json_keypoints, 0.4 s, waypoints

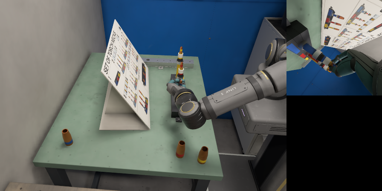R 422 91 147, -44 -88 -17, 89 -45 1, 0, tips 13 38 102, 19 44 104, 4 38 101. Base. Camera 506 747 627, 7 -76 -64, -100 -9 0
{"arm": {"points": [474.4, 196.9, 167.3, 412.7, 95.6, 146.7, 430.6, 86.6, 146.8], "thumb": [13.2, 37.8, 102.3], "index": [19.5, 43.9, 104.2], "middle": [4.4, 37.6, 101.3]}, "base": [0.0, 0.0, 0.000]}

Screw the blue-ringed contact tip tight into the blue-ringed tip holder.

{"arm": {"points": [474.1, 197.5, 166.5, 413.3, 95.7, 145.5, 431.3, 86.9, 145.6], "thumb": [13.1, 36.4, 102.4], "index": [19.6, 45.0, 104.3], "middle": [4.2, 38.6, 101.4]}, "base": [0.1, 0.0, 0.000]}
